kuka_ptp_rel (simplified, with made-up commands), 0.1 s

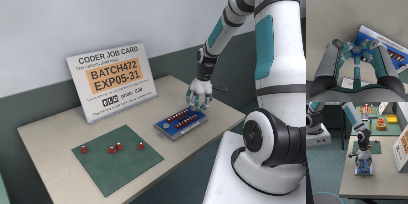R joints 59 30 113 0 38 -96, 308 -420 52, 0 0 -100, 80 60 0, 31, tips 0 -24 147, 22 -8 147, 14 19 147, -14 19 146, -23 -7 147. Torso joints 701. Camera 174 427 604, 33 -77 -55, -90 -43 6

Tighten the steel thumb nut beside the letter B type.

PTP_REL {A1 0.08, A2 0.21, A3 -0.15, A4 0.06, A5 0.06, A6 -11.48}
